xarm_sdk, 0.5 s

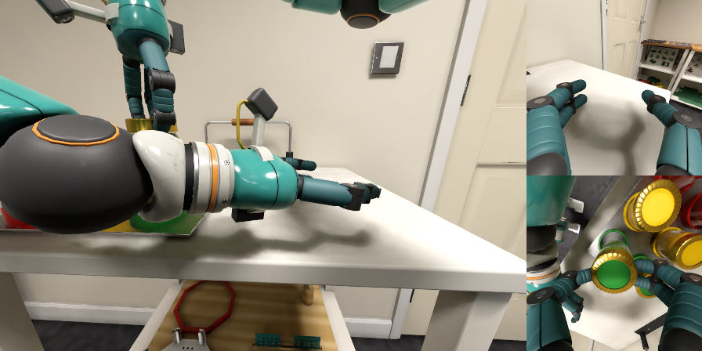R 456 29 928, 0 0 -100, 92 39 0, 48, tips 0 -34 135, 12 32 134, -12 30 133. L 364 -186 863, 19 -97 -15, -98 -19 -1, 78, tips 0 48 146, 12 -47 147, -12 -47 147. Base. Camera 180 -30 927, 92 -31 -25, -32 -95 0
right.set_servo_cartesian([455.8, 29.5, 928.0, 179.9, -0.1, 112.7])
right.set_gripper_position(323)
right.move_thumb(0.0, -34.0, 134.8)
right.move_index(11.5, 32.0, 133.8)
right.move_middle(-11.5, 30.2, 133.3)
left.set_servo_cartesian([364.5, -185.8, 863.2, -176.7, -81.2, -82.4])
left.set_gripper_position(529)
left.move_thumb(0.0, 48.3, 145.6)
left.move_index(11.5, -47.1, 146.8)
left.move_middle(-11.5, -47.4, 146.6)
base.move(0.0, 0.0, 0.0)

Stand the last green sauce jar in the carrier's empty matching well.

right.set_servo_cartesian([452.0, 34.7, 926.3, 181.0, -0.5, 112.6])
right.set_gripper_position(223)
right.move_thumb(0.0, -3.3, 120.8)
right.move_index(11.5, 6.7, 122.6)
right.move_middle(-11.5, 7.5, 124.0)
left.set_servo_cartesian([364.3, -185.8, 863.2, -176.7, -81.2, -82.4])
left.set_gripper_position(527)
left.move_thumb(0.0, 48.2, 145.6)
left.move_index(11.5, -47.3, 146.3)
left.move_middle(-11.5, -48.2, 146.2)
base.move(0.0, 0.2, 0.0)
